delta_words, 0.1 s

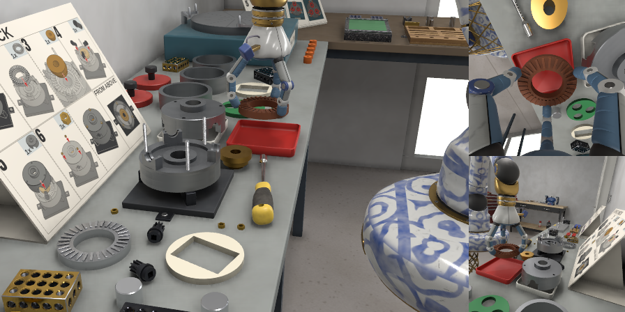R 61 335 971, -1 100 -1, -55 1 84, 90, tips 0 -53 147, 48 28 147, -44 26 146. Base. Camera 426, 0 42 91, 100 0 0

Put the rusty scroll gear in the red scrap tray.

R right 3 down 8 away 4 tipaway 1 close 15t500529494i463477490m537478488 B500500500
